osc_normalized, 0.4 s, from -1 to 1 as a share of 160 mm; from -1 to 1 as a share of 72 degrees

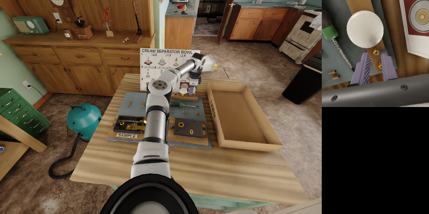R 838 -350 77, 0 0 -100, 93 -38 1, 21. Base. Camera 248 -17 613, 67 -14 -73, -21 -98 0

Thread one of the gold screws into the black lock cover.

[0.010, -0.007, -0.040, 0.000, 0.000, 0.000, 0.62, 0.000, 0.000, 0.000]
